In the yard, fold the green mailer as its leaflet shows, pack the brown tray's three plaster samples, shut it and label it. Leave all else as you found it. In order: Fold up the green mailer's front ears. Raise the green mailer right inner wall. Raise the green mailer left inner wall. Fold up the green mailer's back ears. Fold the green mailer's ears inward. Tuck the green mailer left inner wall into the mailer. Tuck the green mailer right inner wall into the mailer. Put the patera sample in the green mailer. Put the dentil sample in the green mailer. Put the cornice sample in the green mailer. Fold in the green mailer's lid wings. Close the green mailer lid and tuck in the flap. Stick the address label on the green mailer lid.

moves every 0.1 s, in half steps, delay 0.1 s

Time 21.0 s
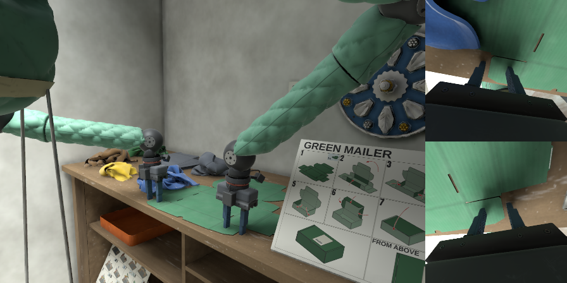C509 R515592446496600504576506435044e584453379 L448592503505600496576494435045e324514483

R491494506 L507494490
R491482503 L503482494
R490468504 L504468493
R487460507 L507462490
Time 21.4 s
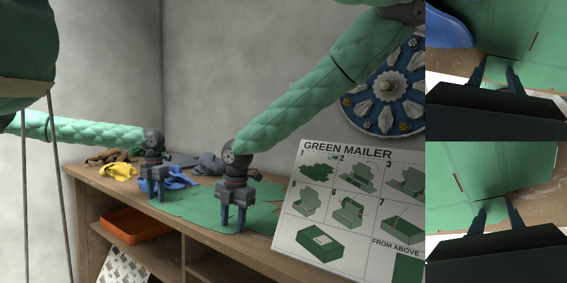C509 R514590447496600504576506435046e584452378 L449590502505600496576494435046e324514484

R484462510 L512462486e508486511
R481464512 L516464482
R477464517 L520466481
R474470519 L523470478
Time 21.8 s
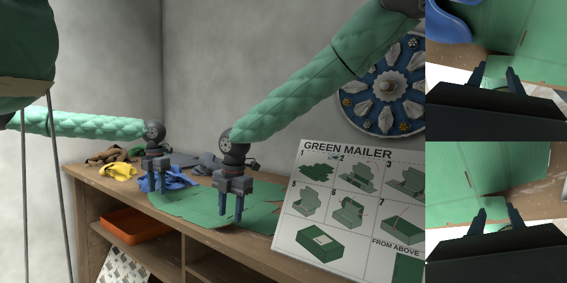C509 R512582448496600504576506435046e584449377 L451582501504600496576494435046e325511486

R473476521503500503500 L524476476
R476490518508500509500 L520490481494500491500
R479502515512500516500 L516504482488500484500
R468500525517500520500e500502497 L527502474483500480500
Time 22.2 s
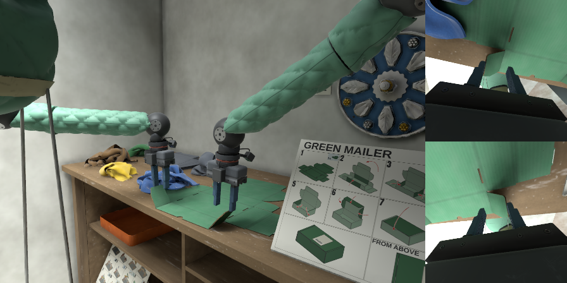C509 R508577451494600506576509435048e585448377 L455577497507600495576491435047e326511486

R451496539519500523500e498506507 L543498458481502477506
R443508547522500526500e496518513 L555510450478502474500
R444530546525500529500e493528515 L552530453475500471500
R453554537524500527500e490538518 L545552457476500473500
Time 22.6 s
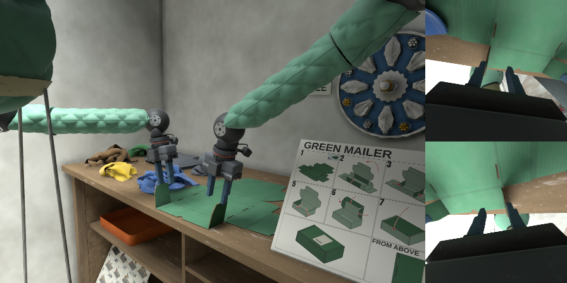C509 R500572459480597517573526437042e584448378 L463572491520597483573474437042e328516482

R467572526519500523500e487548518 L533572468481500477500
R477578517 L519588479489500486500
R480548511 L514552483
R487528501504500501500 L500530489
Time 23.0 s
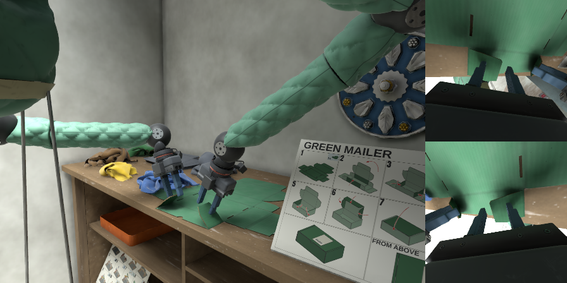C509 R494585465468591526569541440044e582458383 L470585485531591473569458441044e330524475

R496504496501500499500 L496506496501500499500
R507458490492500489500 L491468503507500507500
R519420485483500480500e511450497 L484440510512500516500
R537408472481500477500e514438486 L477426519515500519500
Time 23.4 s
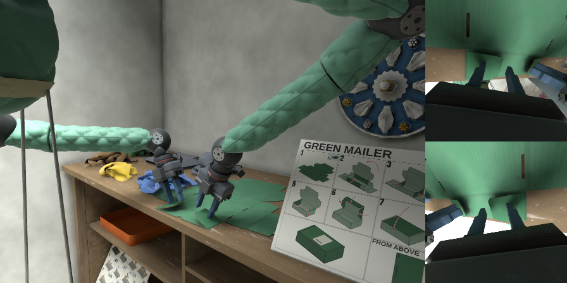C509 R494581464473593523571536439044e583453382 L469583485528593476570463440044e330521478

R556420463481500477540 L468432525515500519500
R579442460482500481540 L463448533515500519500e498452541
R598470464485500484540 L463472536515500519500
R607500472488500487540 L473504532515500516500
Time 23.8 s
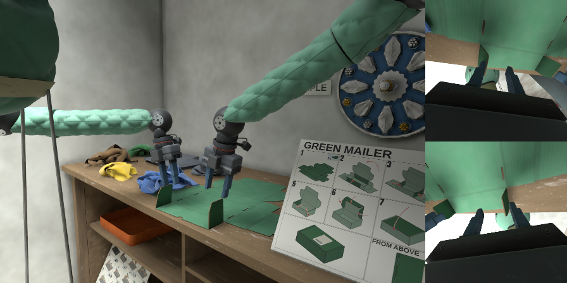C509 R508567457487598512575518436078e586443372 L463571491516598486574479436044e329512486

R602522479489500488523 L484532521512500513500
R584554480492500491500 L496558513508500511500
R561580477e496518513 L507572504505500509500
R547594474499500496500e495522521 L510580496504500504500
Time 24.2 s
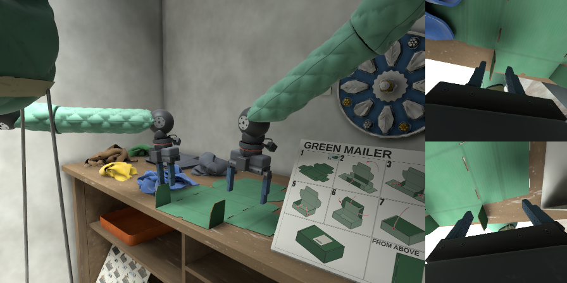C509 R528574452493600505576508435108e587443368 L461578495507600494576491435044e333513485

R540590472e494526520 L510572493
R523568478e495522515 L506554494
R507540487 L501532496
R500516497 L500516497
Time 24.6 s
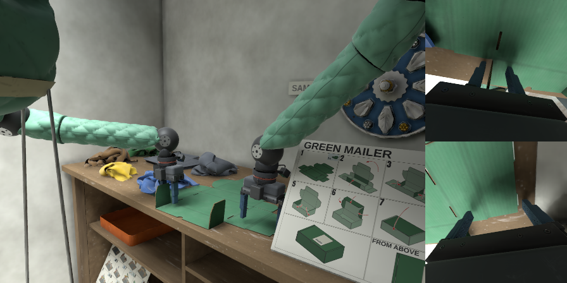C509 R535591448494600504576507435108e586448370 L463592495505600495576493435044e336517482

hold
hold
R496502499 L501504496
R493500501 L504502496
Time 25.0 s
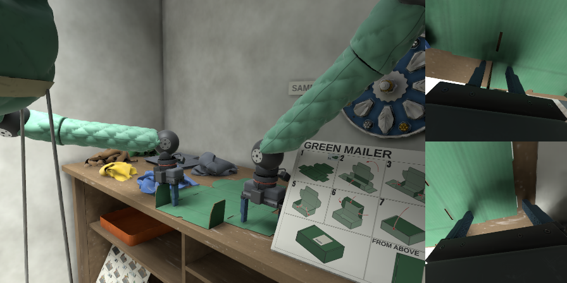C509 R535592448495600504576506435108e586448371 L463592494505600496576494435044e337517482

R486500505 L511502495
R480500511 L514502495
R483498511 L513502496
R487492507 L507502496
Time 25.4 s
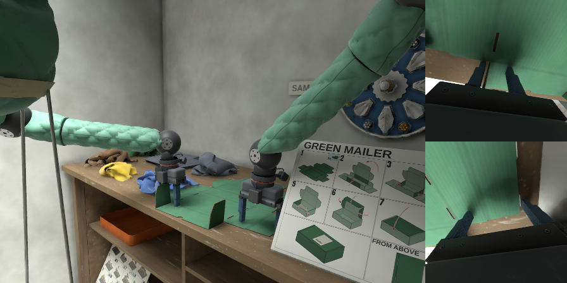C509 R533591449495600504576506435109e585449373 L465592494505600496576494435045e339517482

R489478505
R486462508
R481452512
R477452517
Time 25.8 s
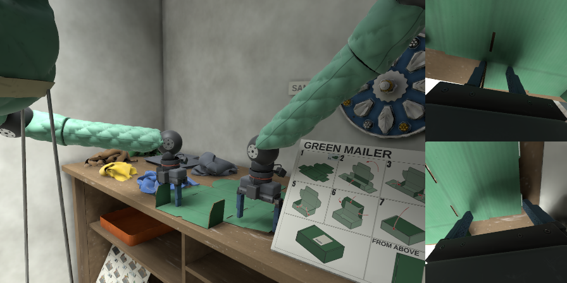C509 R532586450496600504576506435110e586446371 L465592494504600496576494435046e339517482

R471456522
R466462525e498492518
R461468529e497492528 L501502496
R460478530506498506500
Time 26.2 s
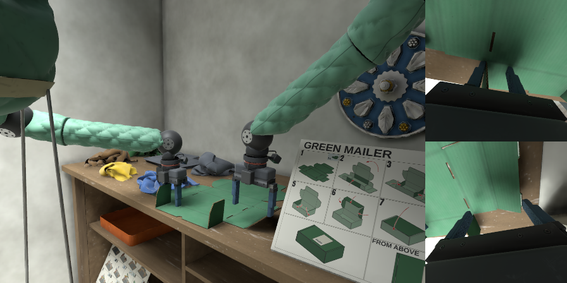C509 R527577454497600503576505435110e586444373 L465592494504600496576494435046e339517482

R467488523512498516500 L500502497
R473496518522500526500 L500502497
R466500525528500532500 L500502497
R451504539529500533500
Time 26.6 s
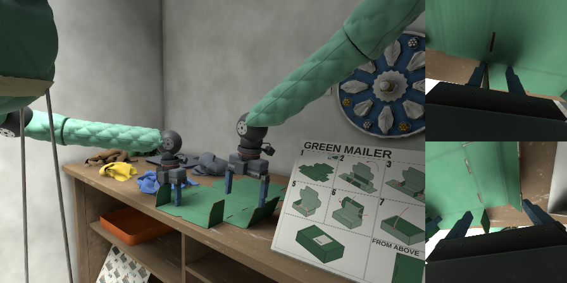C509 R523573458488599511575516436110e587443369 L465592494505600496576494435045e339517482

R444524543528498534500
R454546536525498532500
R468570522518500522500
R473568518e488536542 L499502499500500500500
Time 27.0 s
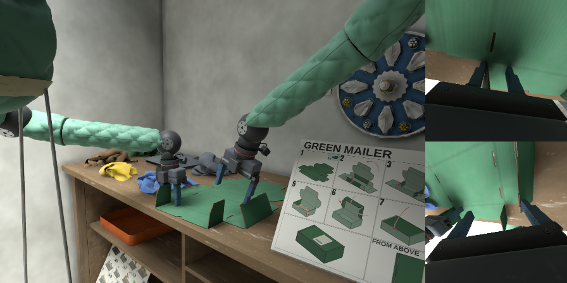C509 R513576466471593524570538440108e585448373 L465592494505600496576493435044e339517482

R483536508
R491506503501498501500
R503466494493500490500
R516436490485500481500
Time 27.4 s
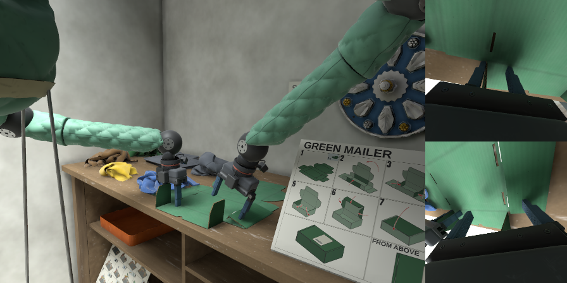C509 R511582467469592526570540440108e585449376 L465592494504600496576494435044e339517482

R537426495482500478500
R559436507485500481500
R577452520488500484500e504468499
R590466530489500488460e501476507
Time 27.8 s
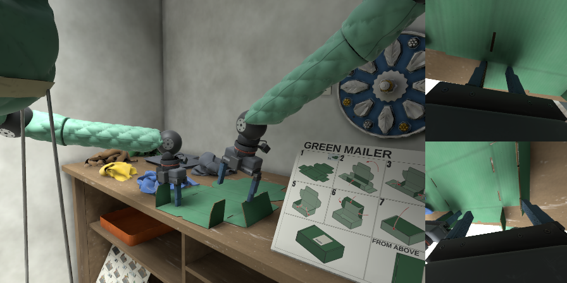C509 R521568468483597515574523437108e586442373 L465592494505600496576494435044e339517482

R588484545490500490460e497486528
R582498557490500490460
R575510564490500487470
R565526559490500487500
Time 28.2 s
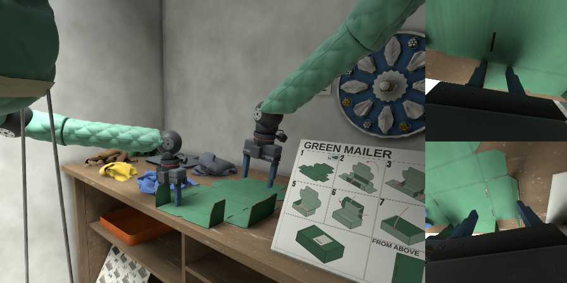C509 R539566478490599508575513436066e585440380 L465592494505600496576494435044e339517482

R542556540
R518584516e481536558
R503602500
R494598497
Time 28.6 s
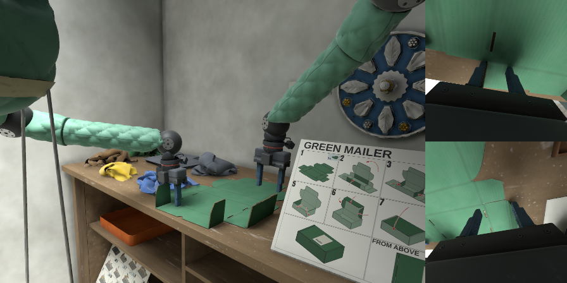C509 R548579486494600504576507435066e582447391 L465592494505600496576494435044e339517482

R492574494
R494540497
R496516499
hold
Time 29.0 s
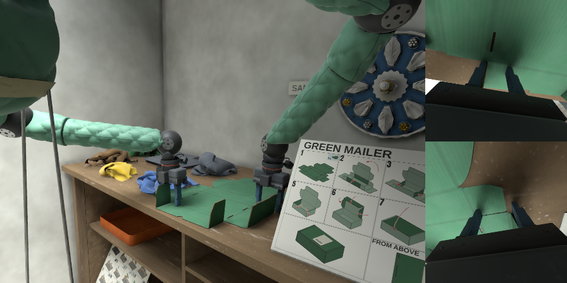C509 R547592485495600504576507435066e580452395 L465592494505600496576494435044e339517482

hold
R493504501
R489502503 L499504499499500499500
R486502505 L500504497
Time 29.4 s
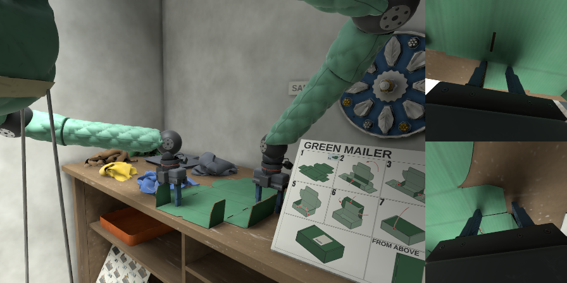C509 R547592485495600504576506435067e579452395 L465592494505600496576494435044e339517482

R487502504
R487502504 L503504492
R490502501501498501500e496500513 L507504485499496499500
L516504465499490499500
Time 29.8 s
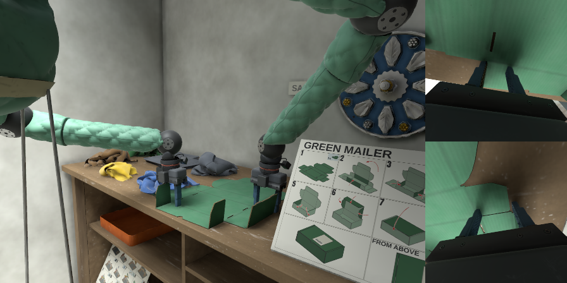C509 R545592486496600504576506435067e579452397 L466592494505600496576494435045e340517481

R499502499501496501500 L525504448499484499500
R510500496501490501500 L535504436499482496500e526522478
R521500493503482503500 L541504433497484494500
R527500493501478504500 L541504436497484494500
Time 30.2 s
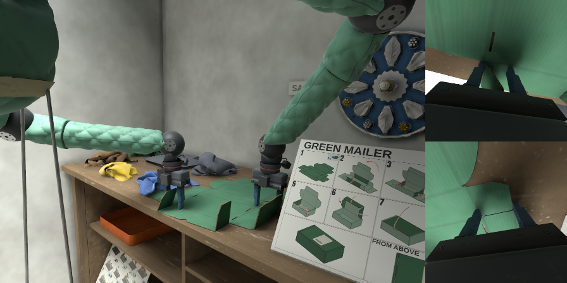C509 R548592486497600503580505440068e579451396 L469592485504600497583495445048e343520478

R530500493501476504500 L542504434497482494506
R531500492501476504500 L541504436499482496500
R531500489501476501500 L536504440497482497500
R521502493501484501500 L528504454497486497500
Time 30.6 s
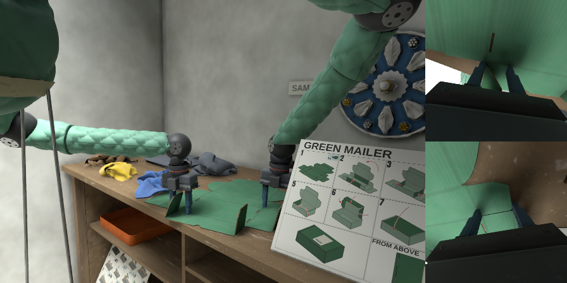C509 R555592484495600503589506455066e580451393 L477592473505600498589494455046e350525472

R510502496501492501500 L513504473
L503502486
R503502497 L496502493
L490496496
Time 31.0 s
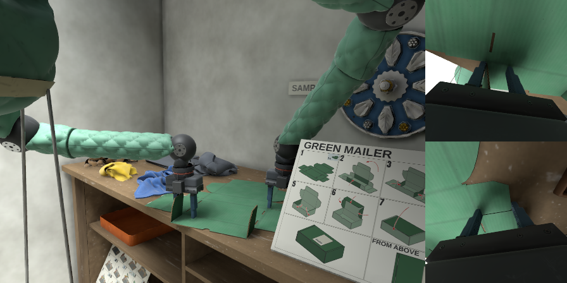C509 R557592484494600503591507460065e581451392 L479592469506600497591493459044e351527470

L483482497
R500502497 L479446504e480484522
L477416511e480472534
L481404521e484468535
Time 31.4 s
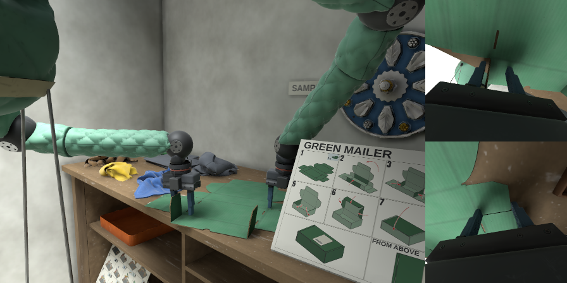C509 R557592484494600503591507460065e581451392 L476585469506600497591493459044e346524474

L482410536e487466535
L478442563e482468534
L472474586e477470531
L466496600500498500500e473472526
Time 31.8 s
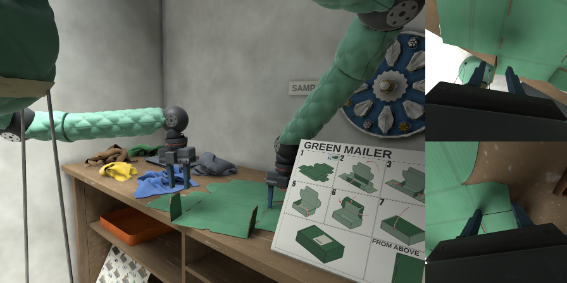C509 R557592484494600503591507460065e581451392 L472570479507600497591493459044e342518481

L464504601
L456524581
L445546567
L438564546
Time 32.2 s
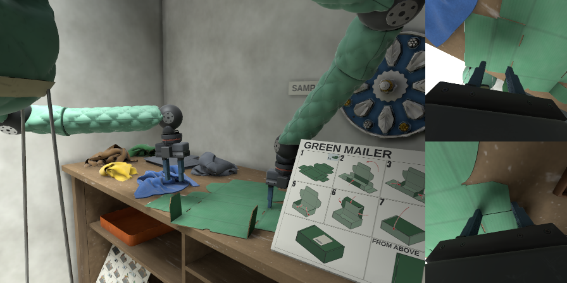C509 R557592484494600503591507460065e581451392 L464573498507600497591493460044e334515484

L437570533
L460546513
L484516504
hold
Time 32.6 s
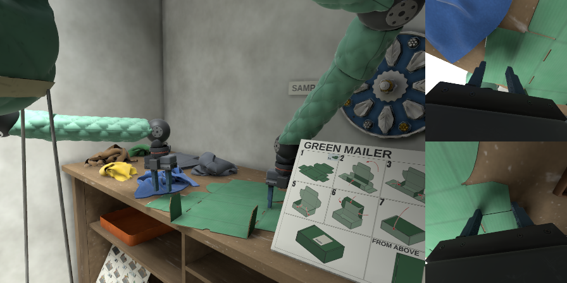C509 R557592484494600503591507460065e581451392 L454584504507600497591492460044e328517482

hold
L486526503e497500500
L476548507
L479550507
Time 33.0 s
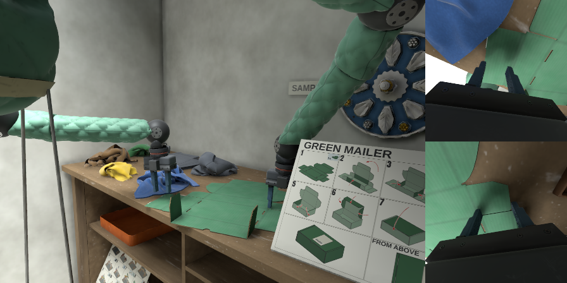C509 R557592484494600503591507460065e581451392 L453587505506600497591493460044e326517481

L491532503
L497516500
hold
L499508499500502500500
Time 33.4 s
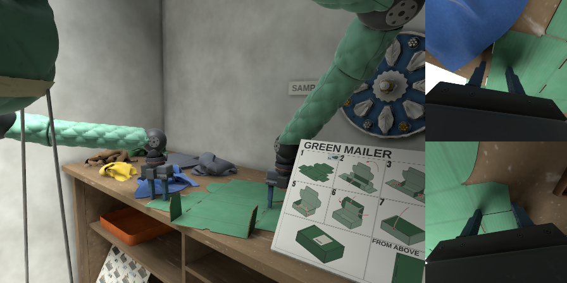C509 R557592484494600503591507460065e581451392 L451592505506600497591493460044e326518480

hold
hold
R499502499 L499506499
R496502499 L500504497
L510504493
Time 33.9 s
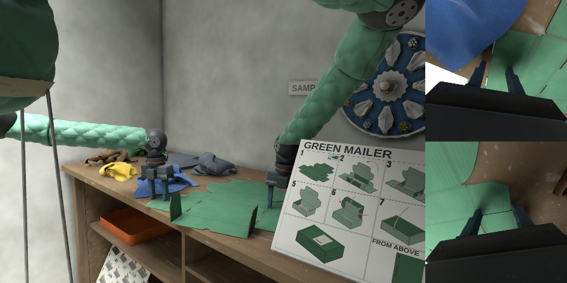C509 R557592484494600503591507460065e581451392 L451592505505600497591494459044e327518480

R494502500 L519502490
R492502500 L520500489500500497500
L514496492
R492502500 L510480493
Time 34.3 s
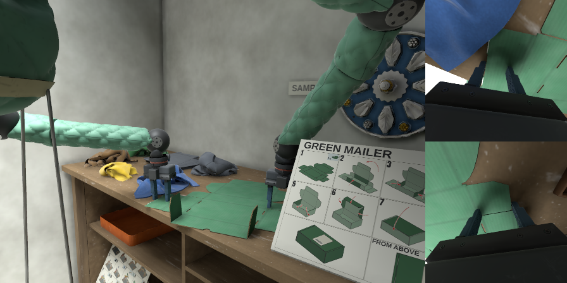C509 R557592484495600503591506460067e581451392 L454592504505600498591494460046e329518480

L513462490
L517454489
L526454486
L530460485
